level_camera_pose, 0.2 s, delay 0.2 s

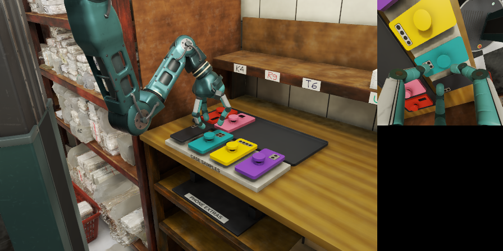R 42 427 941, 1 100 2, -97 1 26, 48, tips 0 -33 153, 28 16 152, -28 16 152. Base. Camera 529, -2 42 91, 100 6 0
R511607485501600502403501526048t500500500i500500500m500500500 B500500500

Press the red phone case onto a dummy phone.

R516606508505599513412498547049m500501500
